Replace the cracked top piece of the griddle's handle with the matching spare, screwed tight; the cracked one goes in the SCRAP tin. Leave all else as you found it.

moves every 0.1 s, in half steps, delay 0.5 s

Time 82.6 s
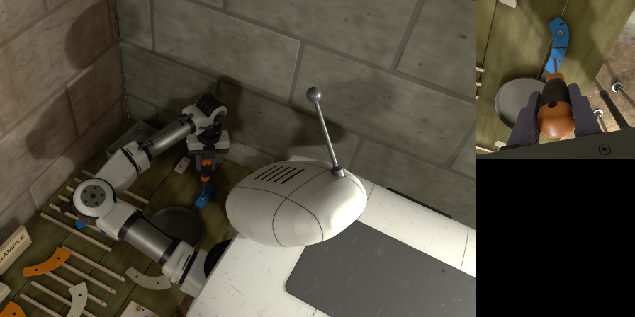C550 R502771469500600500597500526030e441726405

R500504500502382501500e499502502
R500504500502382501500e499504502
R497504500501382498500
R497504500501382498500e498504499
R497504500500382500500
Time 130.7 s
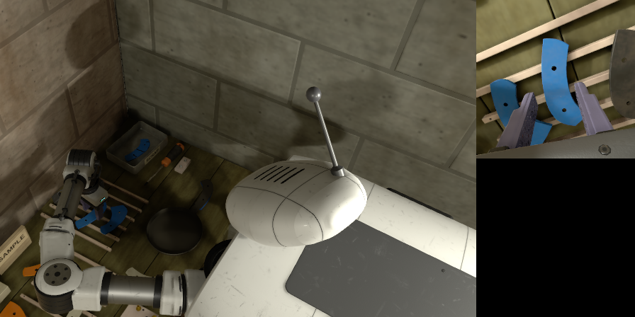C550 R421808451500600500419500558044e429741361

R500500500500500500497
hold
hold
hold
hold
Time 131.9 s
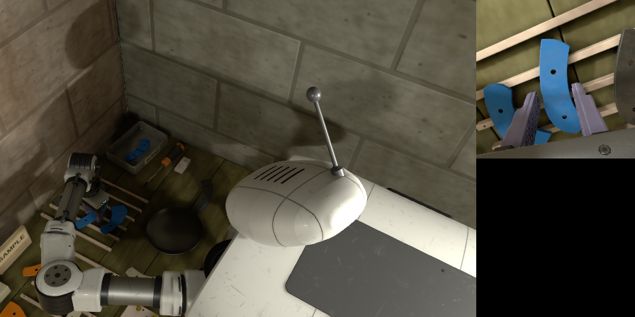C550 R421812451500600500419500558038e429743362

hold
R500500500500500500497
R500498500
R500492500
R500482500
R506470502
R516464508500498500500
R544474523500492500500e501478524
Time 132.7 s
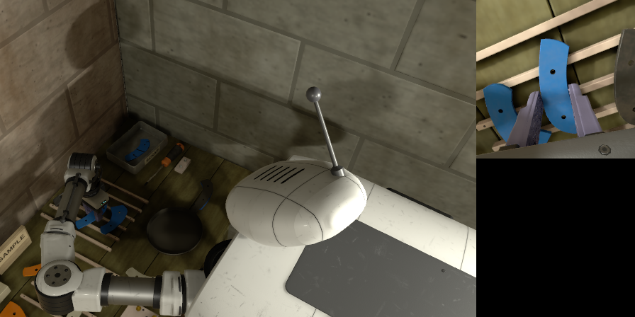C550 R421812451500600500419500558031e429743362

R569488538500488500500e501484537
R586496547500486500500e502490548
R590498548500484500500e503498554
R589498546500484500500e504498555
R589498546500484500500e508494560
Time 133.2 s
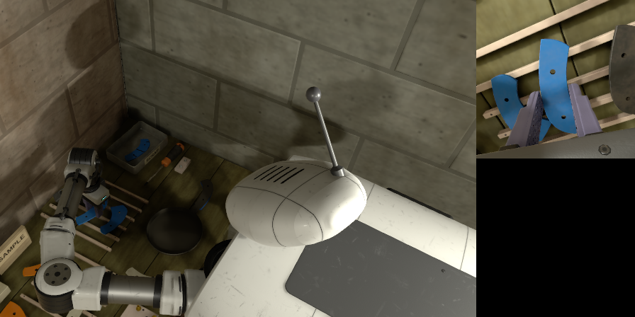C550 R423806451500600500419500558031e429741362

R589498546500484500500e511492563
R589496546501486498500e514494565
R587496548503486500500
R587498548502484501500
R589498546500484500500
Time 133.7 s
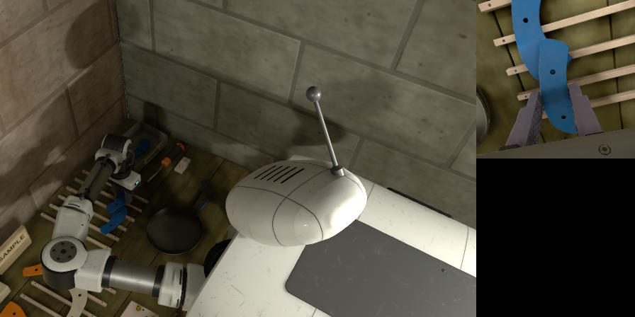C550 R444804463500600500412500547031e430738375

R587498545501486498500e529496572
R574496539501488498500
R556498530500490500500
R531506515
R509512505
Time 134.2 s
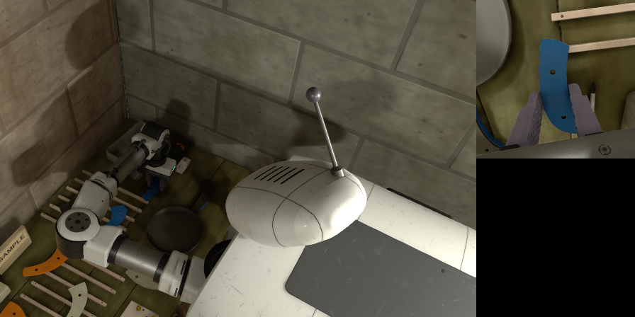C550 R468803475499600500406500533031e434737393

R500510500501500498500
R498504499
hold
hold
R514502496
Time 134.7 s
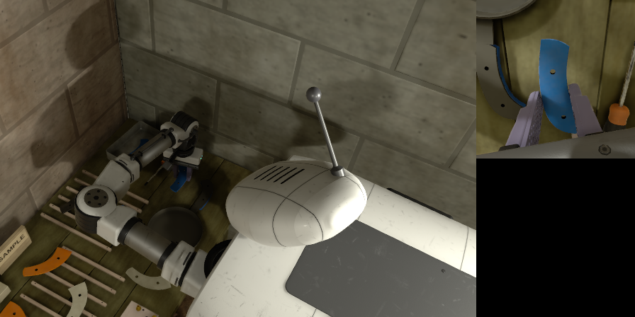C550 R485803484500600499403500524031e440737407

R530504488
R545506483e505496509
R552506480500498500500e507492511
R557508477
R556510476
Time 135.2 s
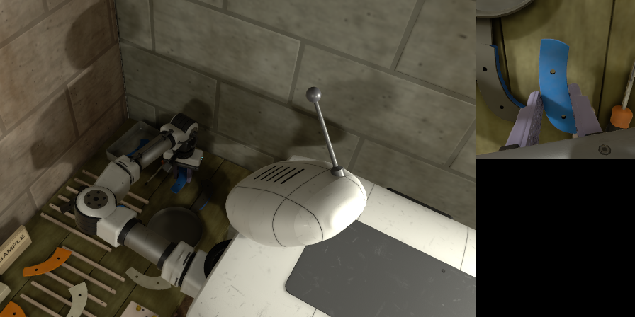C550 R485805484500600500403500524031e440738407

R546506481
R535506485
R519510492
R507514498
hold
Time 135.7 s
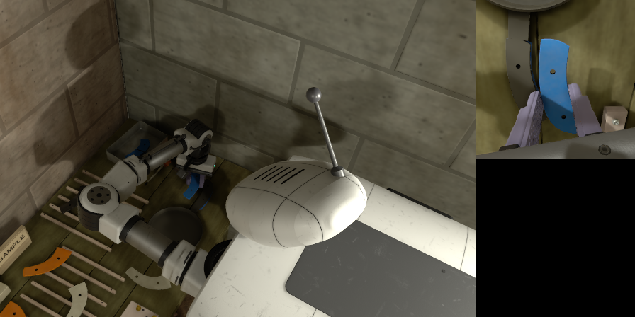C550 R497806480500600500403500523031e441738409

R500502500
hold
hold
R500504500
R500508500
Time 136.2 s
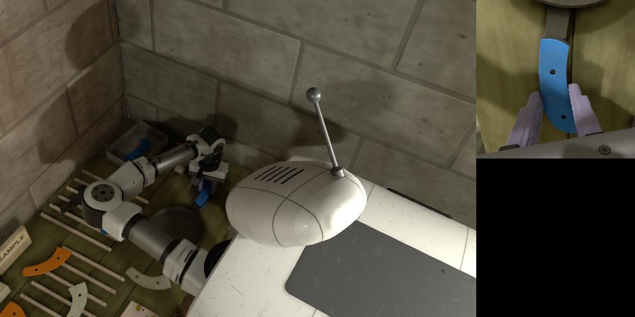C550 R504809476500600500403500523031e443739412

R500510500
R500510500500500500508
hold
hold
hold
hold
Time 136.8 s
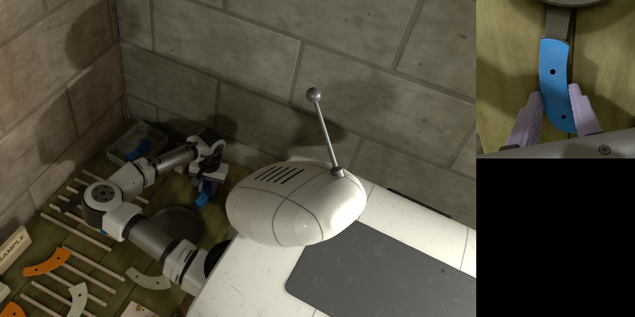C550 R504810476500600500403500523031e443740412

hold
R500498500
R500488500e500484497
R500478500e501480498
R501472498
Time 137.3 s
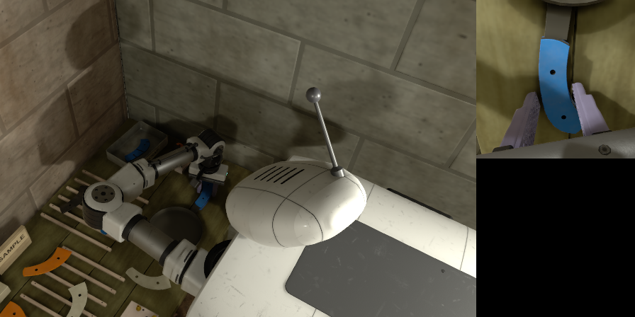C550 R504811476500600500403500523039e443741412

R500474500
R500484500
hold
hold
R500500500
R497500503500500500497
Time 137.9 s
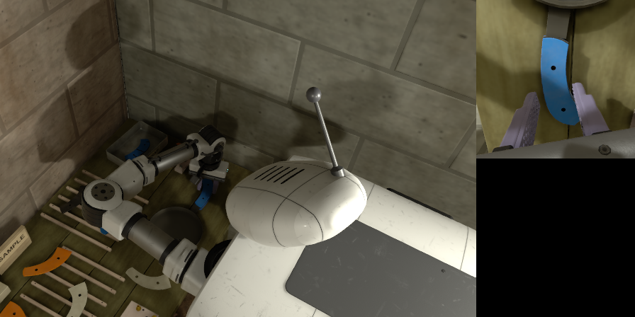C550 R504807476500600500403500523039e443738412

R483500517
R468500536
R450500555500500500497
R440502567e509504515
R433502572502502501497e514500521
R436500572
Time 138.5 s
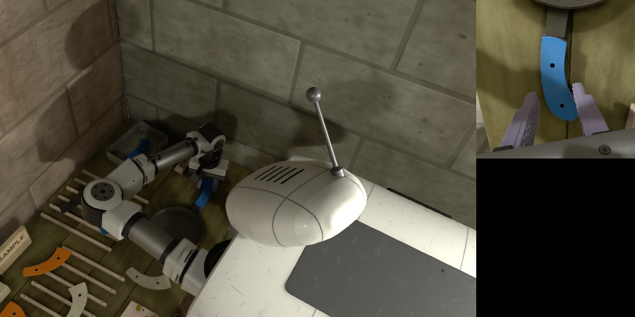C550 R504805477500600500403500523039e443737412

R446500560502500501497
R458500546500500500500
R477506525500500500497
R492510509
R500508500502500501497
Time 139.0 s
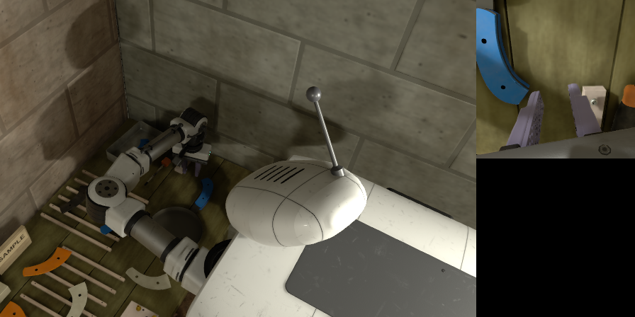C550 R489806493500600500403500524030e444738415

R500502500
R500500500500500500497
hold
hold
R500504500
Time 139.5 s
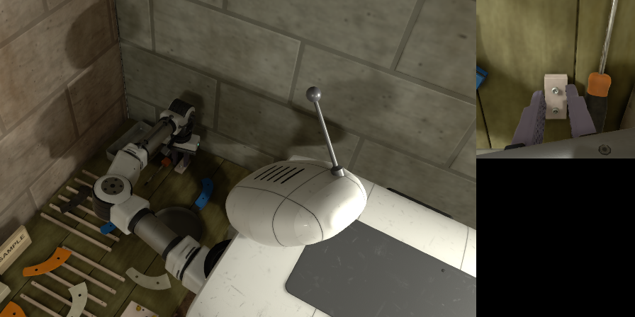C550 R482807501500600500403500524021e447741419

R500508500
R502512501
R502516501e502498501
R500514500
R500510500
hold
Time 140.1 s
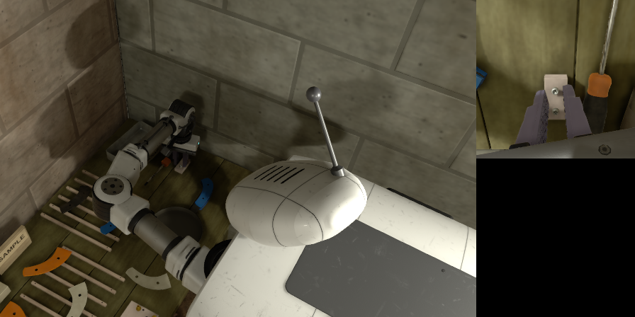C550 R482807501500600500403500524018e447742419

hold
R500500500500500500482
hold
hold
hold
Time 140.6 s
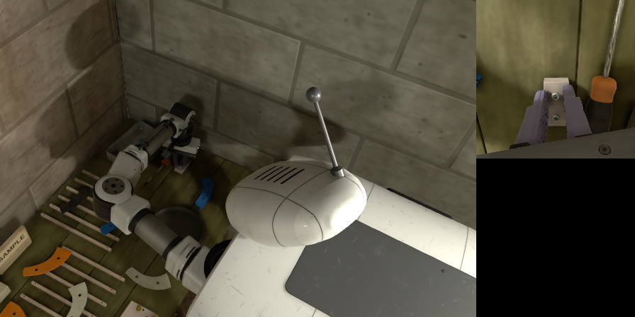C550 R482811501500600500403500524018e447742419

hold
hold
hold
R500492500
R500480500
R501468498
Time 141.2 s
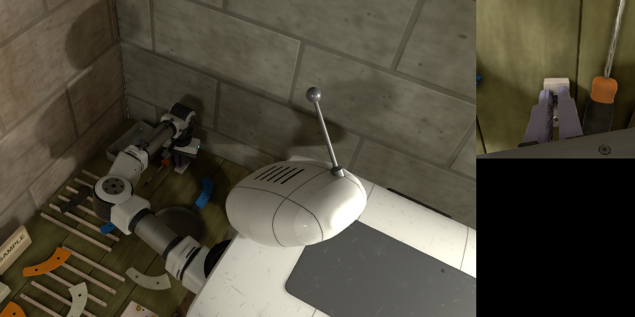C550 R482811501500600500403500524007e447742419

R505464491
R520472470
R534484445
R544494427e478484464
R551498418e478482461
R555500413
R553500416
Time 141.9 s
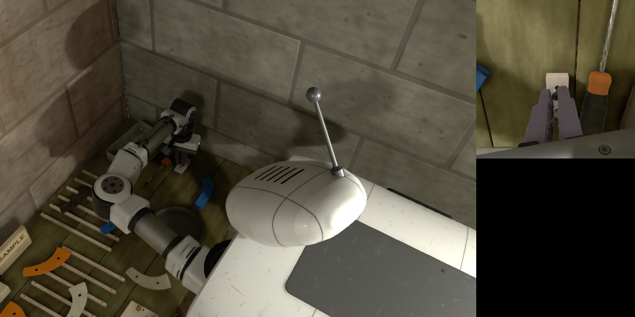C550 R483805500500600500403500524007e447740418

R545500429
R535502444e493492484
R520506470
R508508491
hold
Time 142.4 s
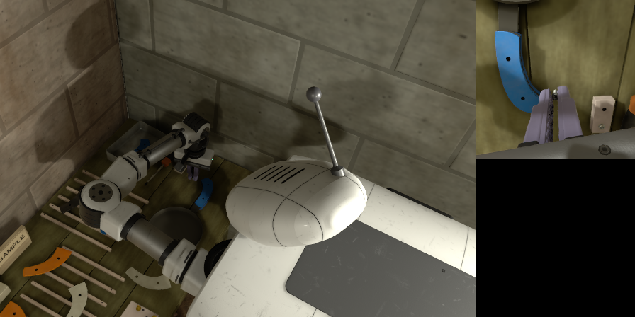C550 R495803481500600500403500524007e441736409

hold
hold
hold
R500504500
R498508499
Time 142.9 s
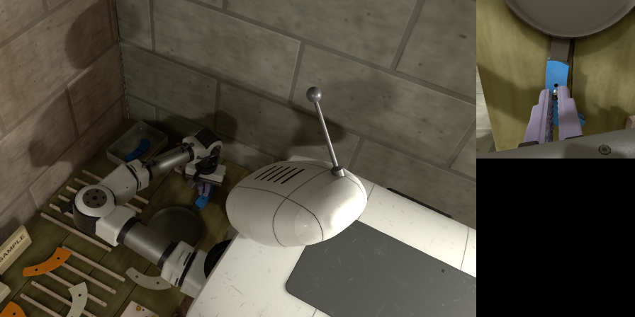C550 R502803469500600500403500524007e440735406

R497510500
R499510502
R500510500
R500508500
R500508500
R500510500
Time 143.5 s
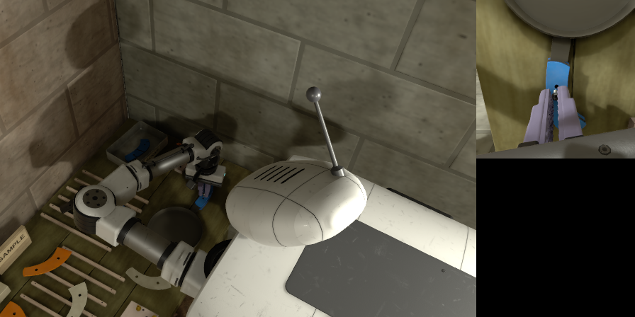C550 R502805469500600500403500524007e440736406

hold
R501504498
R501504498
R500508500
R500510500
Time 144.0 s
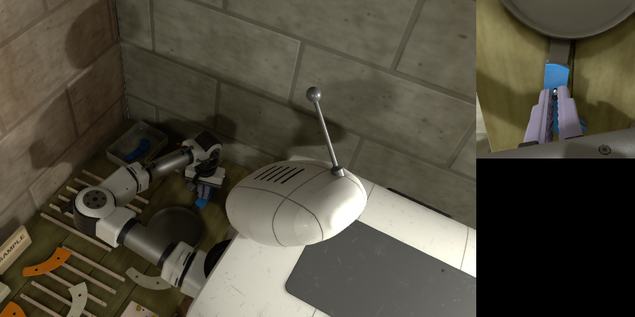C550 R502807469500600500403500524007e439737406

R500500500
hold
hold
hold
hold
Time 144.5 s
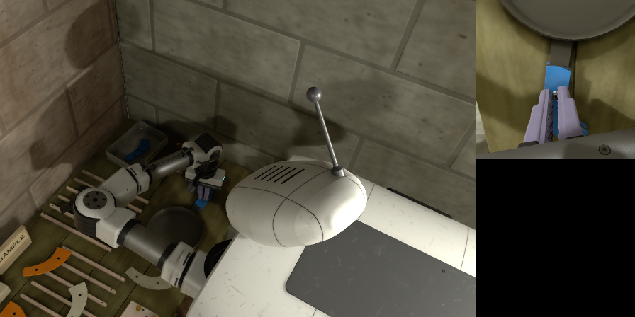C550 R502808469500600500403500524007e439738406

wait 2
R499502502
R499504502
hold
R497504500
hold
R498504499
hold
R500504497
R501504498
hold
R502504501
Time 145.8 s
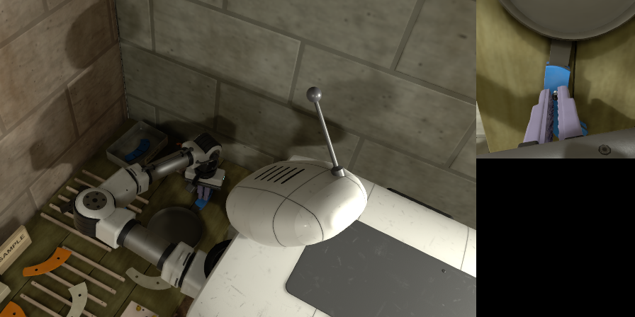C550 R502808469500600500403500524007e439738406

hold
hold
R499504502
hold
R500506500
R500510500
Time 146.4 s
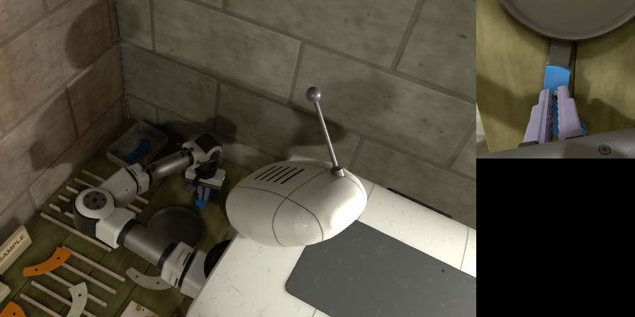C550 R502808469500600500403500524007e439738406

R500512500
R500500500
hold
hold
hold
hold
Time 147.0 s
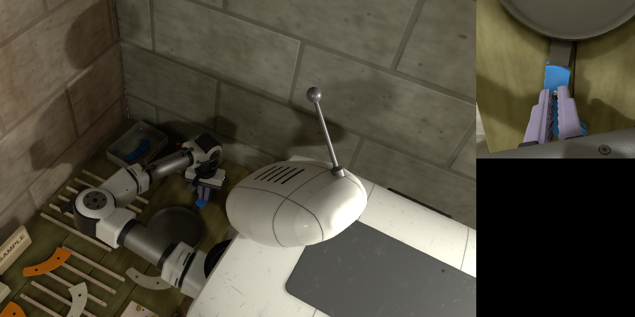C550 R502808469500600500403500524007e439738406

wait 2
R500502500
R500504500
R498504499
R497504497
hold
R500504497
R503502500
R504500501
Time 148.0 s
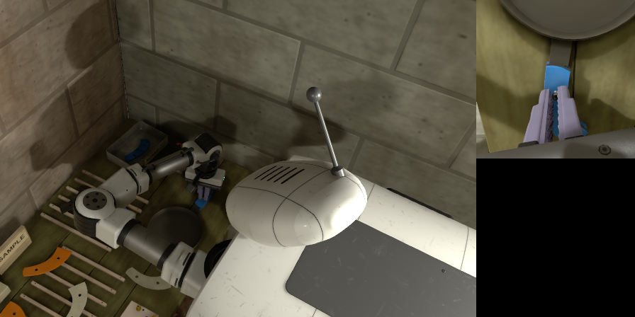C550 R502808469500600500403500524007e439739406

R503500503
R503500503
R502500504
R501500506
R499500504
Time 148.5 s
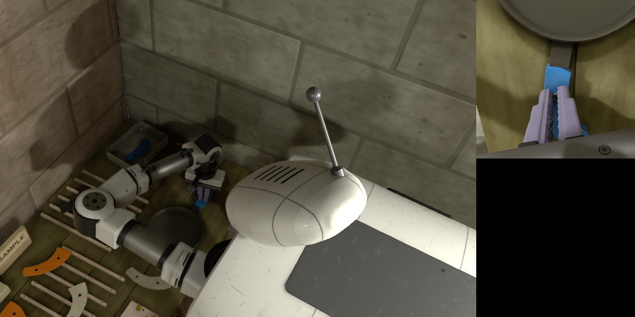C550 R502809469500600500403500524007e439739406

R497500503
R499500502
R500502500
R502504501
R501506498
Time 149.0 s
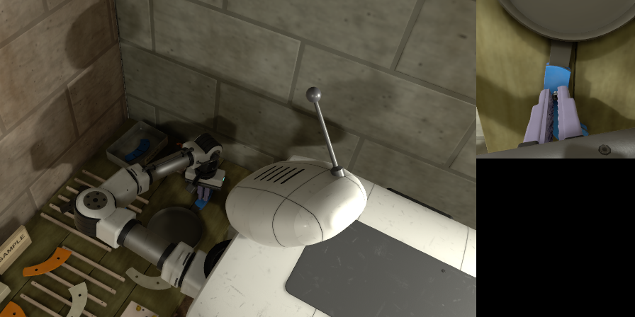C550 R502809469500600499403500524007e439739406

R500504500
hold
hold
R500500500
hold
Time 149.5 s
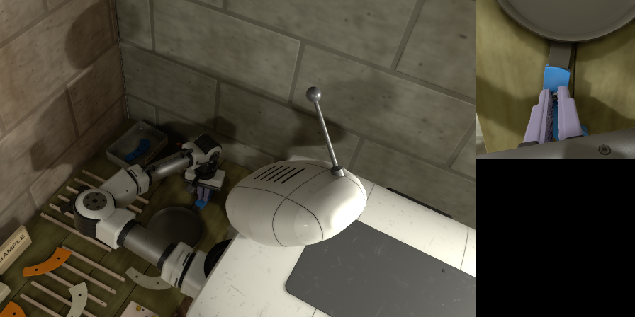C550 R502809469500600499403500524007e439739406

hold
hold
R500500500500500500510
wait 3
R500498500
R500488500
R498480506
R490478525
R481482546
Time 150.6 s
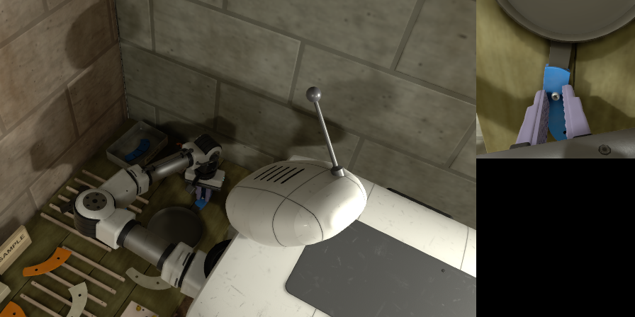C550 R502809469500600500403500524017e439739406

R471490567
R466498580e519500534
R463502586
R462502588
R463504586
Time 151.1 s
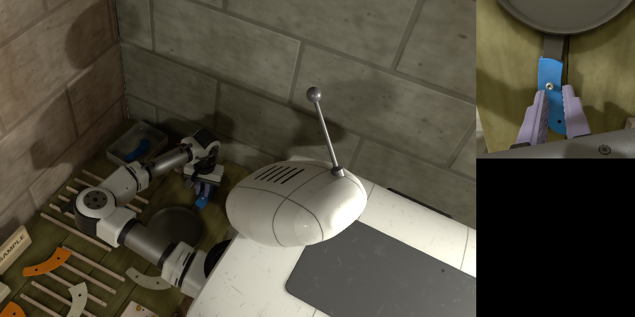C550 R500805473500600500403500524017e440738407

R464504582
R470504568e529502537
R478504549
R490506525
R496510507
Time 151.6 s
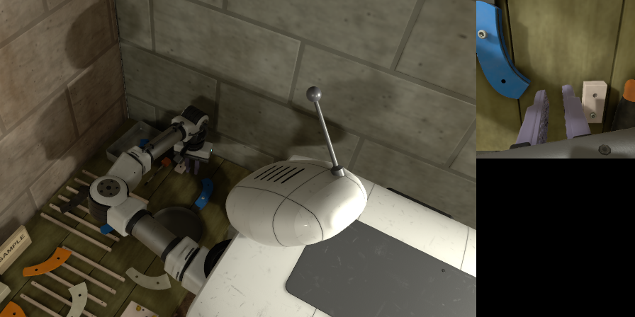C550 R491805495500600499403501524017e445740416

hold
hold
hold
R500504500
R500508500
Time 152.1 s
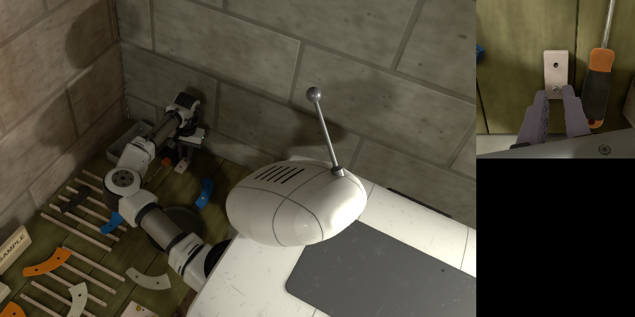C550 R485807508500600499403501524017e452741425

R501514498
R501516498
R500514500
R499510502
R502506501
hold
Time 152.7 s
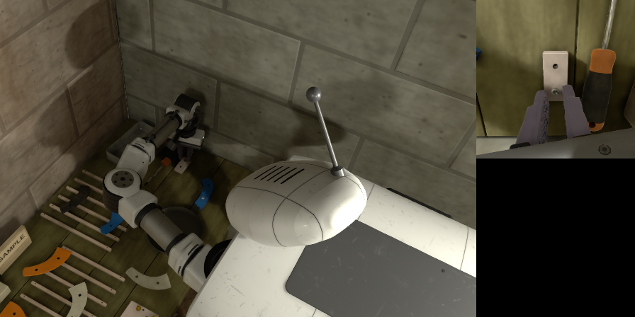C550 R485808508500600500403500524017e452742425

R500502500500502500483
hold
hold
hold
hold
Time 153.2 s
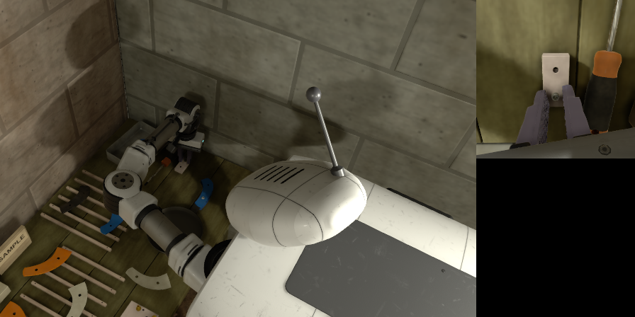C550 R485811508500600500403500524017e452744425

hold
R500500500
R500494500
R500484500
R500472500
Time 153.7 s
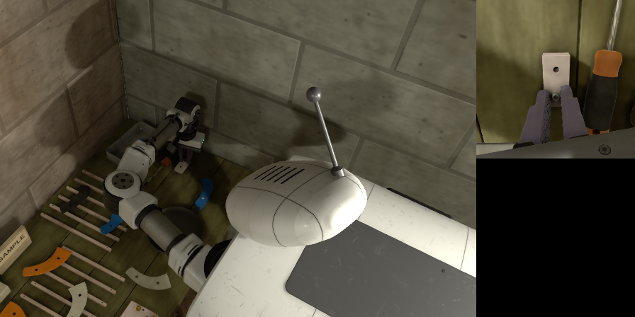C550 R485811508500600500403500524008e452744425

R504466495
R515470481e493478489
R529478464e487478481
R544488446e484486479
R554498433e480492474
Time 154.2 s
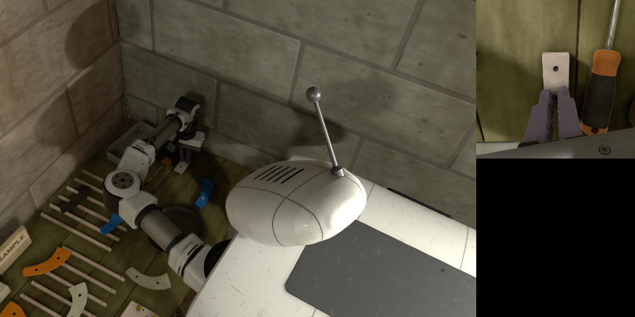C550 R485810508500600500403500524007e452743425

R558502429e482492475
R557500430e487494481
R548498441e490492484
R537500455
R519504477
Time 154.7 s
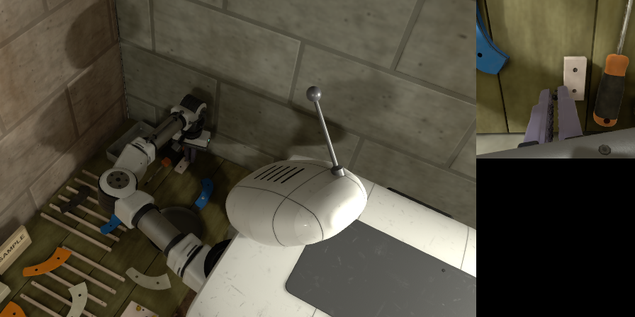C550 R491803501500600500403500524007e449739421

R506506492
R501506498
hold
hold
hold
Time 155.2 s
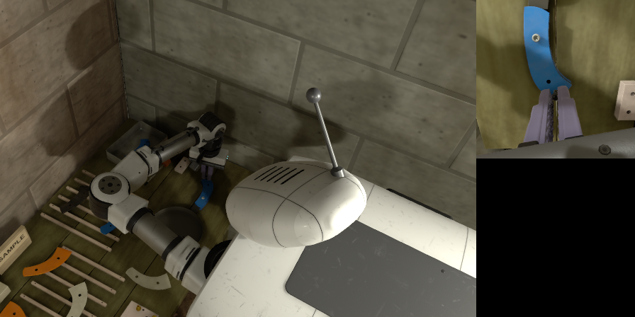C550 R505803484500600500403500525007e446737417

R502504501
R500508500
R500510500
R500510500
R500510500
R500510500
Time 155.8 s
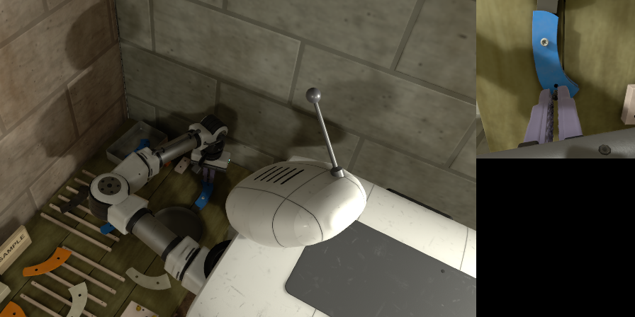C550 R505804483500600499403500524007e446737416

R500510500
R500510500
R500510500
R500510500
R500510500
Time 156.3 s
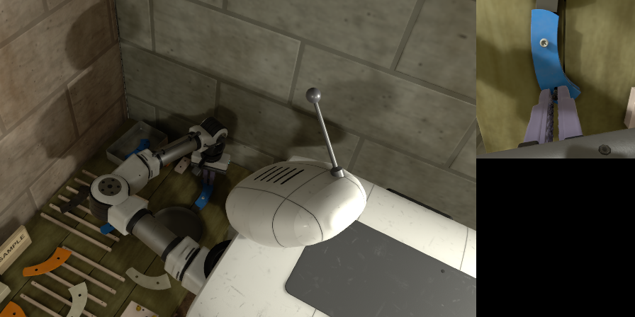C550 R505806483500600499403500524007e446739417

R500510500
hold
hold
R500500500
hold
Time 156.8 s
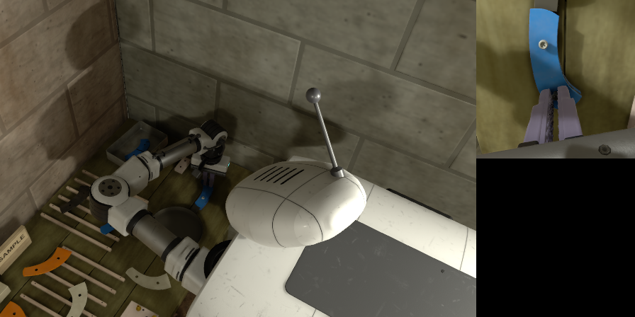C550 R505809483500600499403500524007e446740417

hold
hold
R500500500500500500510
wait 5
R500496500
R500488500
R495478506
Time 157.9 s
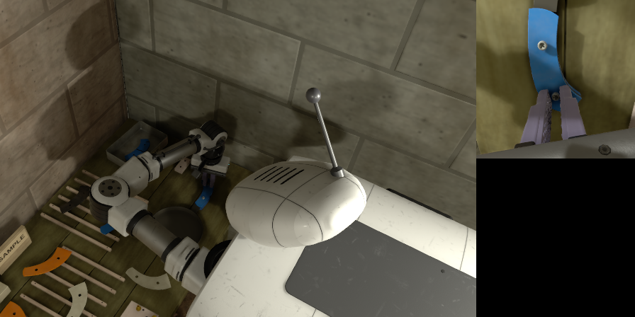C550 R505809483500600499403500524017e446741417

R483470517500504500500
R468470533500510500526
R449478554500516500500e506492508
R436486569500520500500e510498513
R429490574500522500500e515502520
R429492574502522501500e518506525
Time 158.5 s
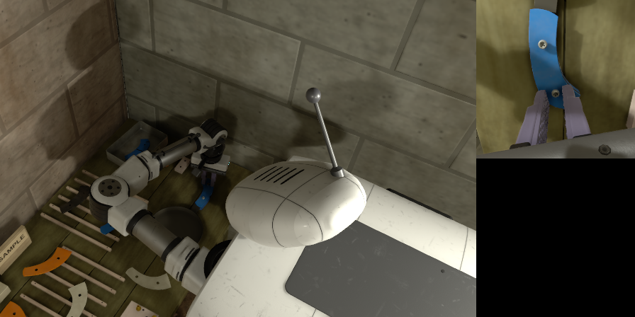C550 R505807483500600500403500524017e446740417

R428490573502522501500e521504528
R435494571502520501500e526504531
R449506562500516500500
R469516547500512500500
R489522530
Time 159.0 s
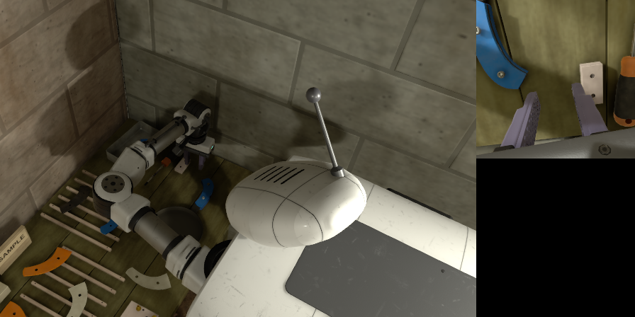C550 R491802498501600499408501539044e448739420

R501522514
hold
R502504501502500501500
hold
hold
